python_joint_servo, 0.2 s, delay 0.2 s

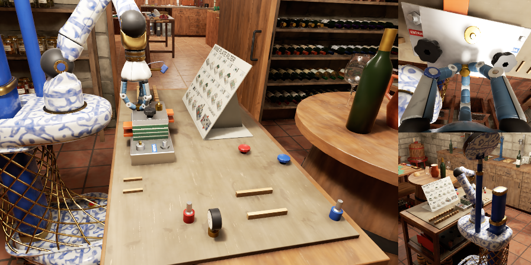R joints 156 -35 94 116 40 67 32, 340 -248 143, 1 1 -100, -37 -93 -2, 15, tips 0 -15 146, 14 8 146, -12 10 146. Torso joints 483. Base. Camera 330 -1116 479, 22 87 -45, 97 -22 4
arm.servo_j([2.726, -0.619, 1.645, 2.023, 0.692, 1.177, 0.567])
arm.gripper.move(0.015)
arm.move_thumb(0.000, -0.015, 0.146)
arm.move_index(0.014, 0.008, 0.146)
arm.move_middle(-0.012, 0.010, 0.146)
torso.move(0.483)
base.move(0.000, 0.000, 0.000)

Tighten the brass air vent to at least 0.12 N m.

arm.servo_j([2.720, -0.831, 1.501, 2.025, 0.873, 1.326, 1.313])
arm.gripper.move(0.021)
arm.move_thumb(0.000, 0.012, 0.129)
arm.move_index(-0.020, -0.012, 0.118)
arm.move_middle(0.018, -0.011, 0.119)
